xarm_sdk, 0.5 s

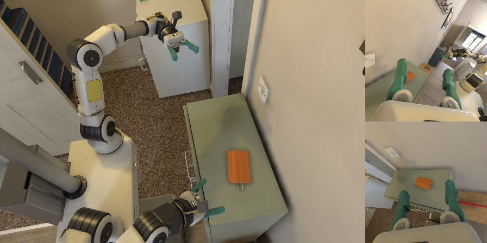R 421 -161 304, 77 39 -50, 38 -92 -13, 72. L 433 302 419, 40 -91 -7, -90 -41 16, 72. Camera 396 -335 950, -2 56 -83, 98 -14 -12
right.set_servo_cartesian([421.2, -160.6, 303.9, -165.8, -59.2, 10.4])
right.set_gripper_position(850)
left.set_servo_cartesian([433.4, 301.7, 419.3, 113.2, -79.8, 0.7])
left.set_gripper_position(850)

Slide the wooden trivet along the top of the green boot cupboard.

right.set_servo_cartesian([426.2, -162.6, 293.8, -181.0, -59.2, 27.4])
right.set_gripper_position(472)
left.set_gripper_position(519)
